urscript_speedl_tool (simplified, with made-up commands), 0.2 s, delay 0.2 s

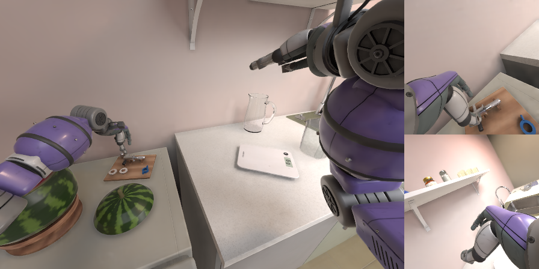R 136 18 345, -54 35 77, 77 -18 62, 34, tips 15 13 124, 15 81 126, 6 44 75, -10 40 66. L -329 365 530, 4 100 6, 9 5 -99, 28, tips 15 -17 125, 15 -76 125, 6 -44 74, -10 -40 66. Base. Head -4 30. Camera 467, 0 50 87, 100 0 0

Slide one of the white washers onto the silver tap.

right: speedl(in_tool([0.000, 0.000, 0.000, 0.00, 0.00, 0.00]), a=5)
right: rq_move(164)
right: set_thumb([0.000, 0.000, 0.000])
right: set_index([0.000, 0.000, 0.000])
right: set_middle([0.000, 0.000, 0.000])
right: set_ring([0.000, 0.000, 0.000])
left: speedl(in_tool([0.000, -0.003, 0.010, 0.00, -0.02, 0.01]), a=5)
left: rq_move(183)
left: set_thumb([0.000, 0.000, 0.000])
left: set_index([0.000, 0.000, 0.000])
left: set_middle([0.000, 0.000, 0.000])
left: set_ring([0.000, 0.000, 0.000])
set_base([0.000, 0.000, 0.00])
set_head([0.00, 0.00])
